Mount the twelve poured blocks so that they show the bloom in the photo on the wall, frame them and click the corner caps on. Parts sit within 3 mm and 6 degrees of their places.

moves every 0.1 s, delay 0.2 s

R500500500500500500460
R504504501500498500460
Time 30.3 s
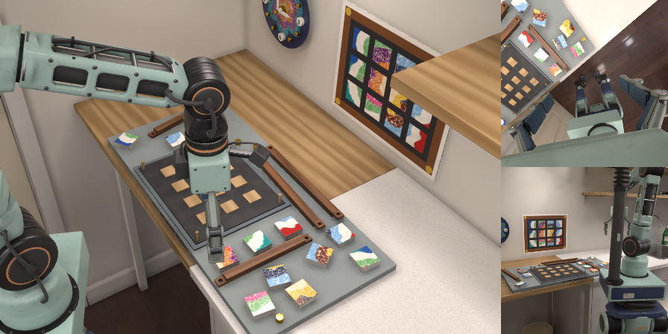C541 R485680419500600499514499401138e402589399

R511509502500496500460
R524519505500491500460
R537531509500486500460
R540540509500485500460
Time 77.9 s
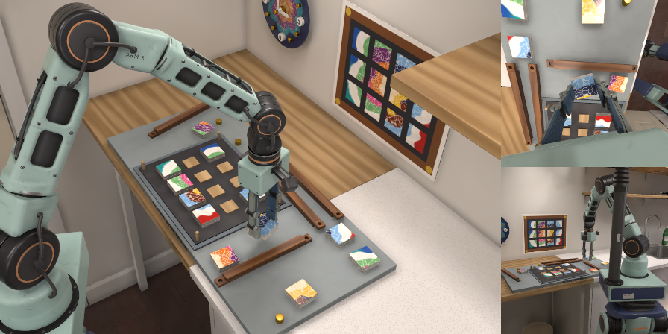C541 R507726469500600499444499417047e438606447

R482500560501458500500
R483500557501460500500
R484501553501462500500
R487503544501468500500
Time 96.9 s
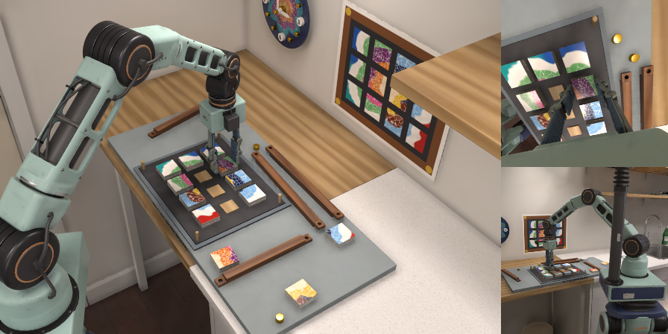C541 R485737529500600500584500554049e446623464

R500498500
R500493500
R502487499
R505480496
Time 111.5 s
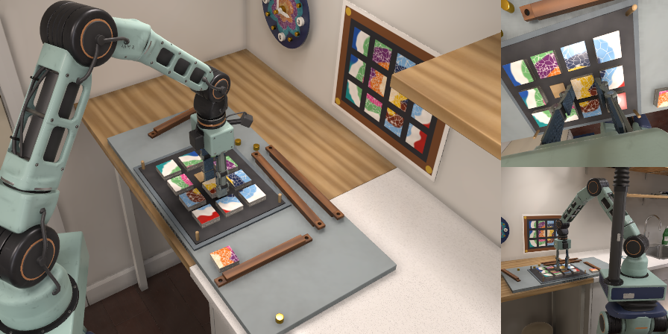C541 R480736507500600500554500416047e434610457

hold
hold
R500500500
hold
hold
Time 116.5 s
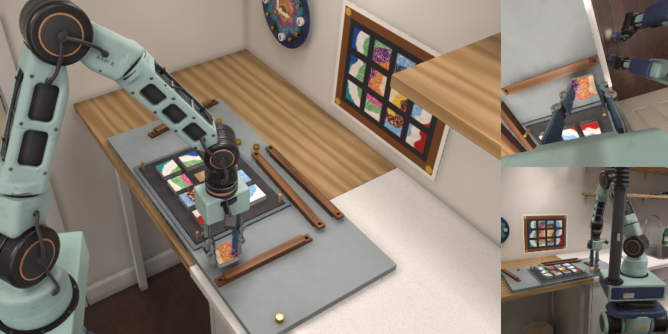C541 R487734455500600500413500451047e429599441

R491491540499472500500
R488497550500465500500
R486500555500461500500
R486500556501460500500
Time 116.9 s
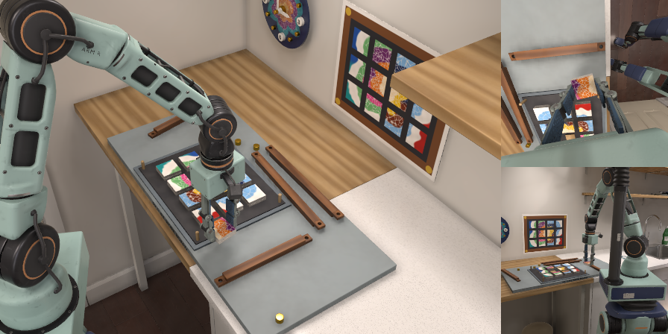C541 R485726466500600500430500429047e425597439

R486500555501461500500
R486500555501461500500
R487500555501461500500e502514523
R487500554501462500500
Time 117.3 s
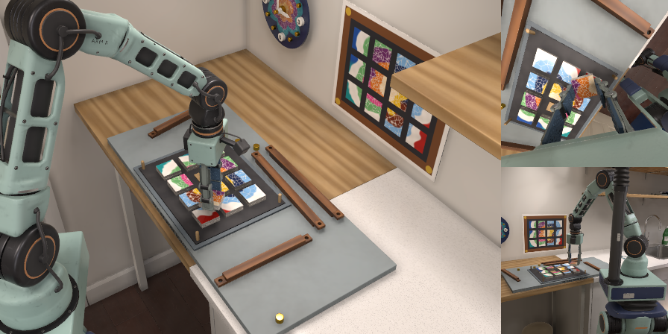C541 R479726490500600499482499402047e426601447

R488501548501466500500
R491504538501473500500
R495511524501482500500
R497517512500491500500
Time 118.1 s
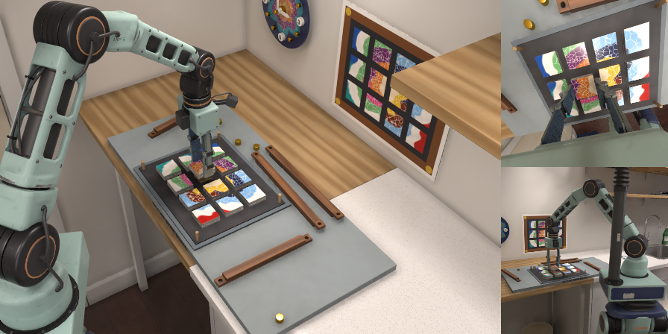C541 R472732521500600500554500416047e429612462

hold
hold
hold
R500503500
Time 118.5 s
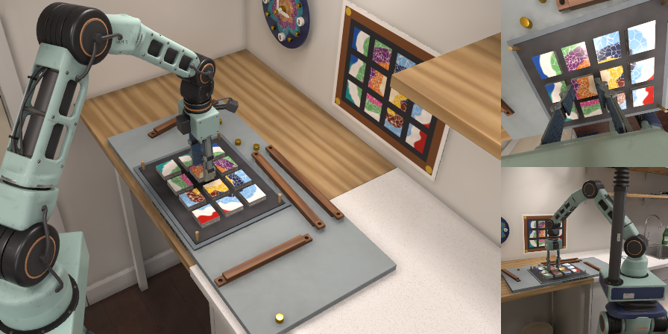C541 R472734521500600500554500416047e430613463

R500507500
R499507500
R500505500
R500503500
hold
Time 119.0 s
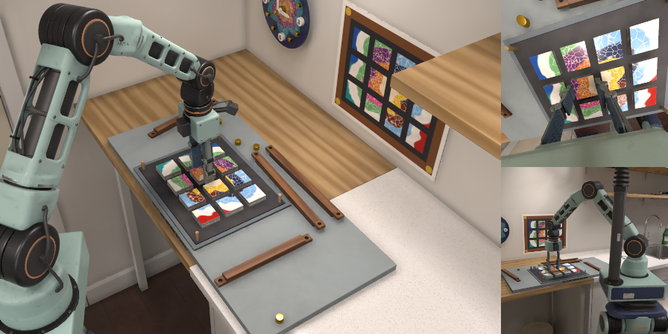C541 R472736521500600500554500416047e430613463

hold
R500501500500500500510
R500501500500500500505
hold
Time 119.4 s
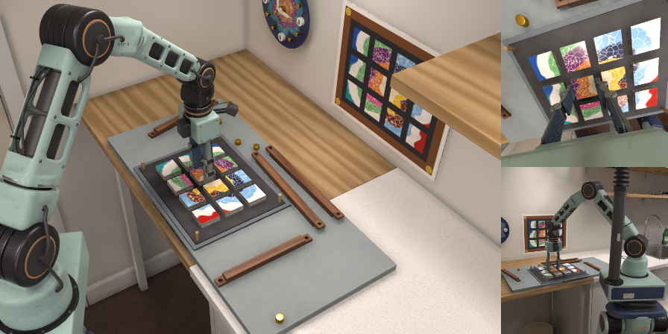C541 R472737521500600500554500416047e431614464

hold
R500496500
R500491500
R501486498
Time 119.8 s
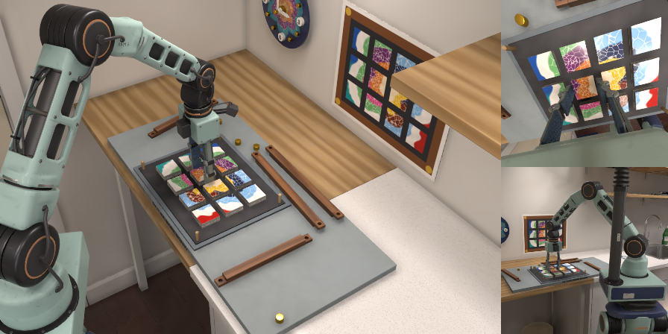C541 R472737521500600500554500416052e431614464

R504483494
R509486485
R515493474
R522498463500500500479
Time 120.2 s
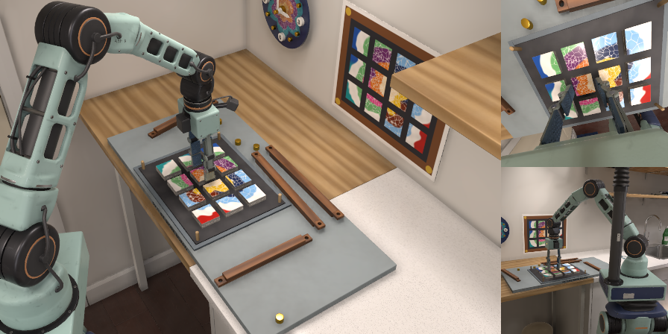C541 R472732520500600500554500416052e430611461

R527499455
R529500450
R529500449
R529500450
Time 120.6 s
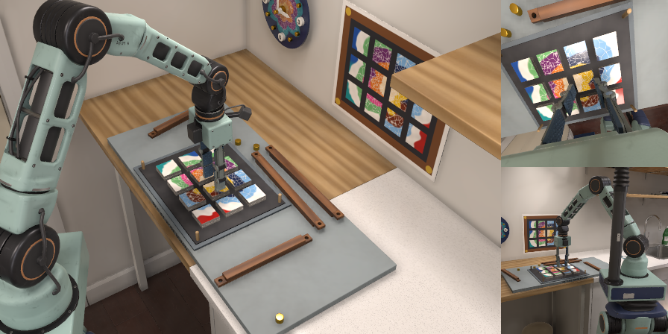C541 R481730504500600500554500416038e433607453

R530500449
R530500450
R530500449499501500500
R528500452e511499487
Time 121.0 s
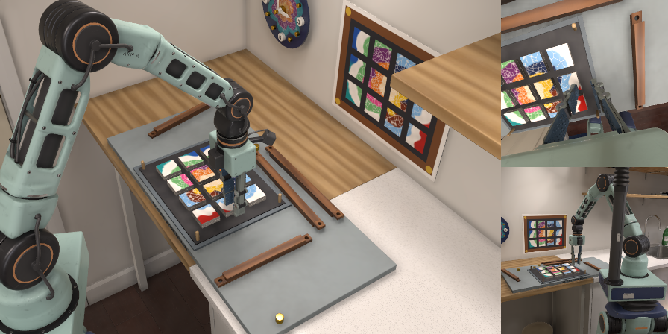C541 R494730482500600501554501416031e438603443

R525500457
R519501467
R513503478
R507505488
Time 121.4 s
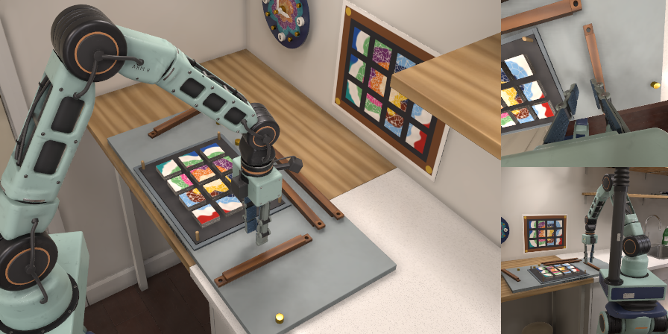C541 R506730461500600500554500416031e443603436

R502508496
R500508500
hold
R500501500
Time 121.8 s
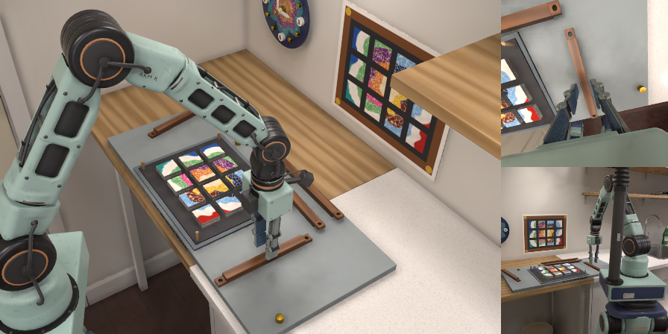C541 R509732454500600500554500416031e446604434

hold
hold
R500505501
R500510501
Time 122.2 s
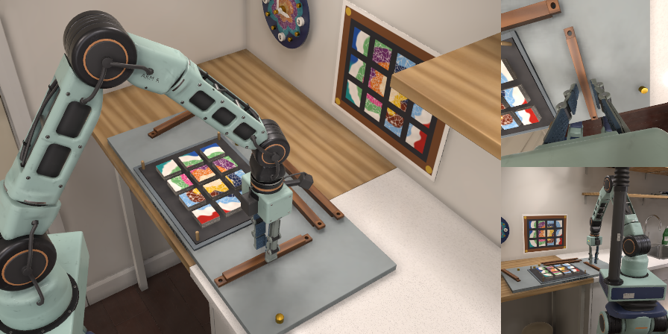C541 R509733455500600500554500416031e447604435

R500512501
R499509500
R500506500
R500503500
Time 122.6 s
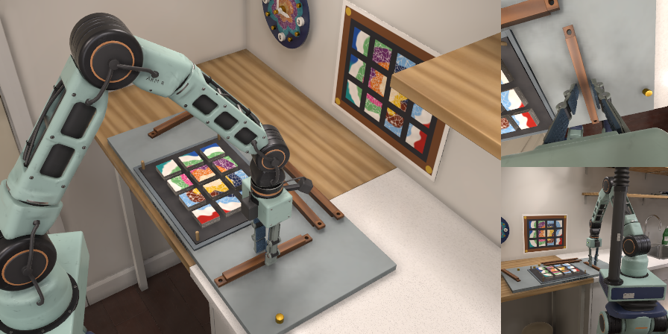C541 R509737455500600500554500416031e449606436

hold
hold
R500500500500500500482
hold
hold
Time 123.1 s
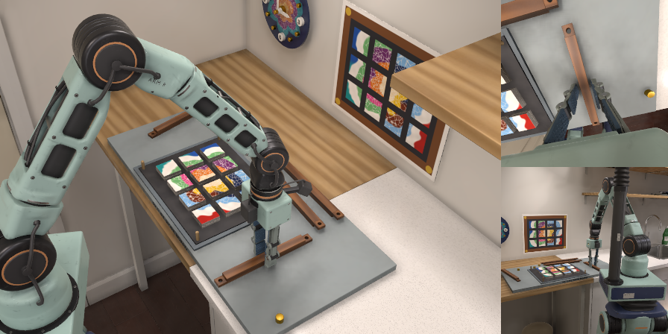C541 R509738455500600500554500416031e449606436

hold
hold
hold
R500499500
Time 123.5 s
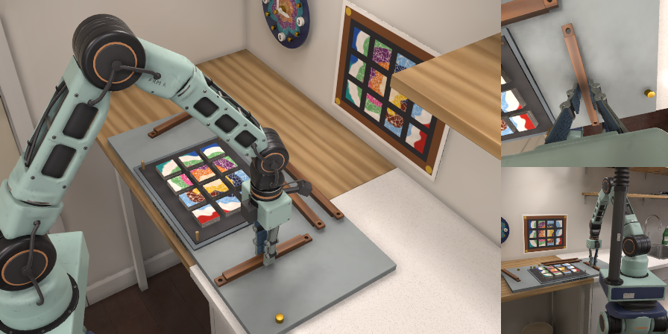C541 R509738455500600500554500416019e449606436

R500495500500500500490
R500489500
R500479501
R498472504
R493472513
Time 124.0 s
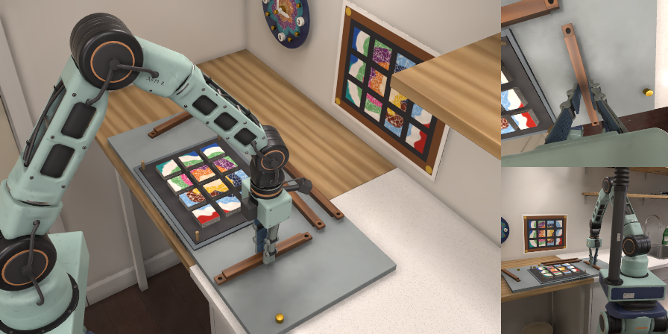C541 R509736455500600500554500416019e448605436

R488477524
R483486536
R479494544
R478499544500499500500
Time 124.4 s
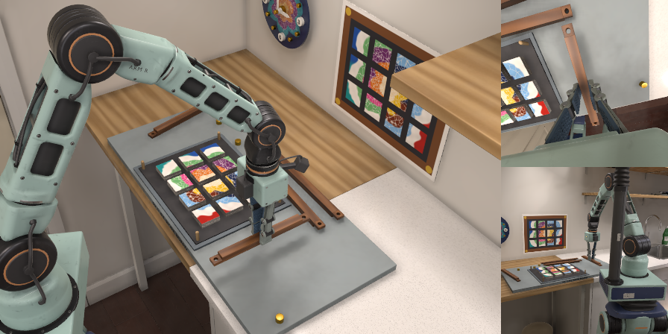C541 R506725460500600500554500416019e441601434

R480501540
R486505529
R491509517
R497511508
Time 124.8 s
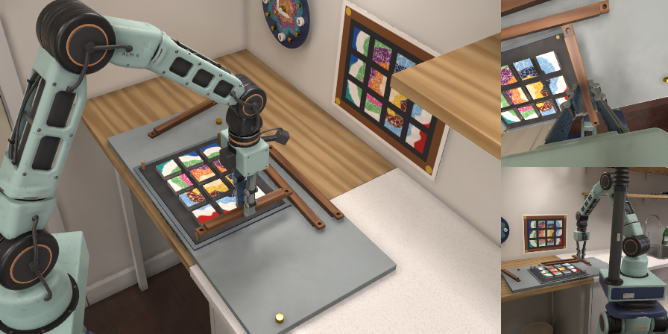C541 R498723479500600499554499416019e437602440

R499510502
R500508500
R500505500
hold
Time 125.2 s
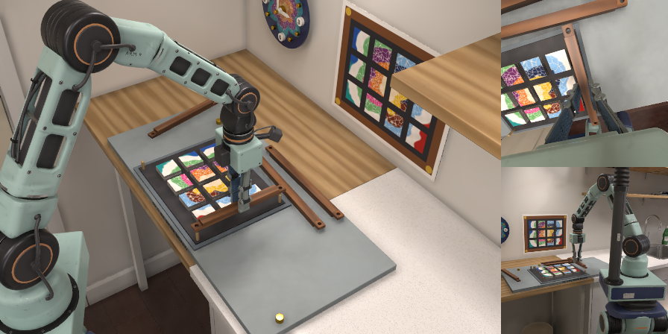C541 R495728484500600500554500416019e438604444

hold
hold
R500501499
R500503499
R500505500
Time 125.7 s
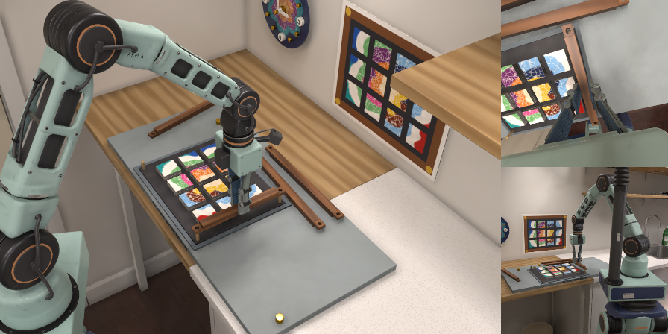C541 R495729484500600500554500416019e439604444

R500506500
R500506500
R500506499
R500505499
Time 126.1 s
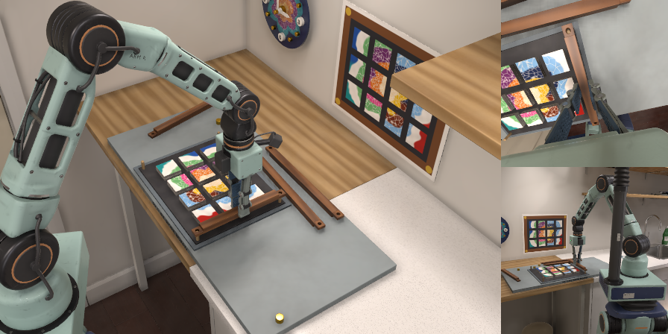C541 R495731484500600500554500416019e440605445

R500505499
R501506499
R501506500
R501505500
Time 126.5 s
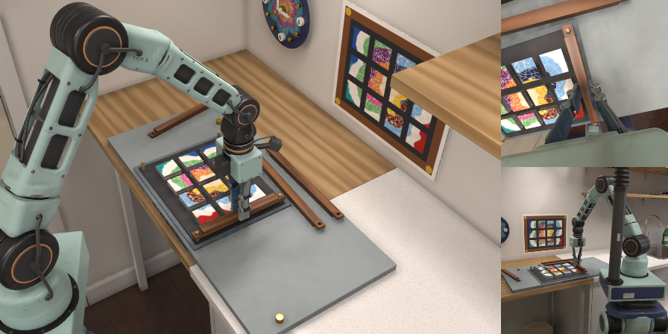C541 R495734483500600500554500416019e441606445

R500505499
R500505499e500503505
R500504499
hold
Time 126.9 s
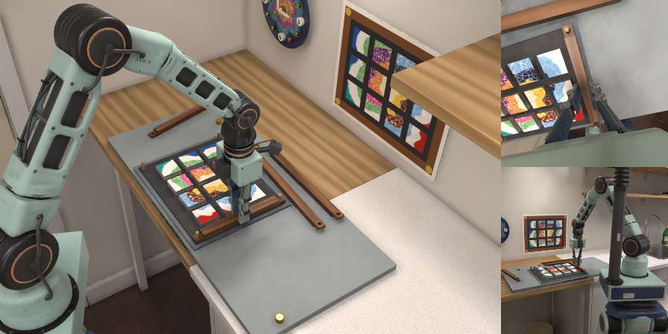C541 R495736483500600500554500416019e442607446

hold
R500500500
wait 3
R500500500500500500510
R500500500500500500504
